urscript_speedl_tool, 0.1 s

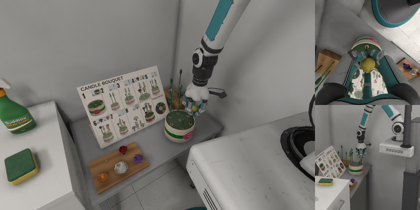R 175 460 537, 0 100 0, -97 0 -23, 10, tips 0 -12 146, 11 -3 146, 7 10 147, -8 12 147, -13 -3 147. Camera 628, 1 62 78, 100 -2 0

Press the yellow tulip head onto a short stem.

speedl(in_tool([0.002, 0.000, 0.031, 0.00, 0.00, 0.00]), a=5)
rq_move(255)
set_thumb([0.000, 0.000, 0.000])
set_index([0.000, 0.000, 0.000])
set_middle([0.000, 0.000, 0.000])
set_ring([0.000, 0.000, 0.000])
set_little([0.000, 0.000, 0.000])
